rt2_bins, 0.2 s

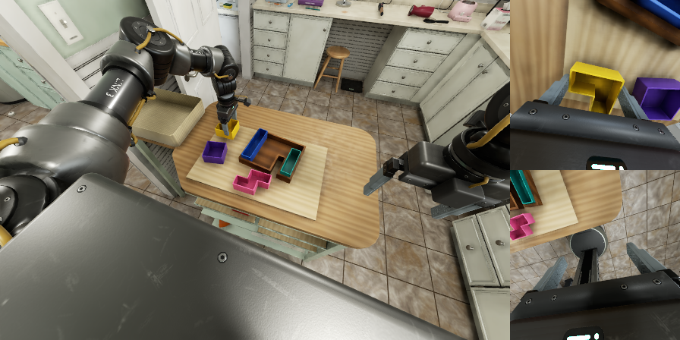R 343 -181 327, 0 0 -100, 0 -100 0, 110. L 633 367 65, 0 0 -100, -100 -8 0, 86. Base. Head 23 57. Camera 115 27 632, 50 21 -84, 39 -92 0

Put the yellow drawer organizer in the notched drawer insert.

0 128 128 128 128 128 128 0 128 117 149 128 128 169 63 128 128 128 128 128
